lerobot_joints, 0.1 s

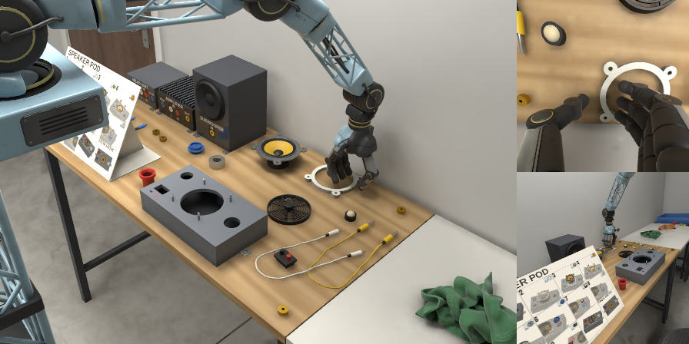R joints 10 86 4 55 -6 39 -100, 875 -112 43, -1 1 -100, -9 100 1, 47, tips 0 -36 176, 30 34 178, 0 34 178, -30 34 178. Torso joints 882. Base. Camera -166 -977 996, 51 64 -58, 78 -62 0
{"j1.pos": 9.8, "j2.pos": 86.3, "j3.pos": 3.8, "j4.pos": 54.9, "j5.pos": -5.7, "j6.pos": 39.3, "j7.pos": -100.2, "grip.pos": 31, "thumb_x.pos": 0.0, "thumb_y.pos": -36.1, "thumb_z.pos": 176.0, "index_x.pos": 30.3, "index_y.pos": 34.2, "index_z.pos": 178.2, "middle_x.pos": 0.0, "middle_y.pos": 34.0, "middle_z.pos": 177.9, "ring_x.pos": -30.3, "ring_y.pos": 34.0, "ring_z.pos": 178.4, "t1.pos": 882.0, "forward.pos": 0.0, "left.pos": 0.0, "turn_left.pos": 0.0}

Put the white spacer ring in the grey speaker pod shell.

{"j1.pos": 9.3, "j2.pos": 86.2, "j3.pos": 3.8, "j4.pos": 55.1, "j5.pos": -5.6, "j6.pos": 39.3, "j7.pos": -99.8, "grip.pos": 44, "thumb_x.pos": 0.0, "thumb_y.pos": -47.7, "thumb_z.pos": 176.0, "index_x.pos": 30.3, "index_y.pos": 44.8, "index_z.pos": 178.2, "middle_x.pos": 0.0, "middle_y.pos": 45.1, "middle_z.pos": 177.9, "ring_x.pos": -30.3, "ring_y.pos": 45.5, "ring_z.pos": 178.4, "t1.pos": 882.0, "forward.pos": 0.0, "left.pos": 0.0, "turn_left.pos": 0.0}
